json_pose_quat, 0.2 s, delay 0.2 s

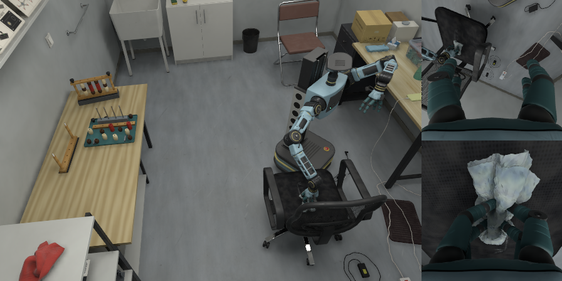R 364 -578 485, 0 1 -100, -67 -74 0, 6, tips 20 2 129, 19 25 130, -19 16 128, -19 -8 126. L 360 -35 943, 5 -34 -94, 38 88 -29, 112, tips 19 66 131, 19 -66 131, -19 -66 131, -19 66 131. Base. Camera 721 -1717 2262, -51 44 -74, 69 72 -5
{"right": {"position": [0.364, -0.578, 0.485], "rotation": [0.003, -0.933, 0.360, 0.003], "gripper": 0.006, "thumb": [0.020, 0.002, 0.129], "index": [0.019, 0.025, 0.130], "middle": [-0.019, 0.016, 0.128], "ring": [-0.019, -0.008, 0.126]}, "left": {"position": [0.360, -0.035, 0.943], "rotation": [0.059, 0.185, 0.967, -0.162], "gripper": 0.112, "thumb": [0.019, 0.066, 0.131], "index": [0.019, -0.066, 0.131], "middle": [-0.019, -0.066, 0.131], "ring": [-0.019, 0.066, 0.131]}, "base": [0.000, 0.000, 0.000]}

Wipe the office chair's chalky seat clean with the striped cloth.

{"right": {"position": [0.395, -0.625, 0.482], "rotation": [0.001, -0.933, 0.359, -0.001], "gripper": 0.000, "thumb": [0.018, 0.023, 0.115], "index": [0.019, -0.011, 0.113], "middle": [-0.019, -0.009, 0.115], "ring": [-0.019, 0.012, 0.114]}, "left": {"position": [0.361, -0.035, 0.943], "rotation": [0.059, 0.185, 0.968, -0.162]}}
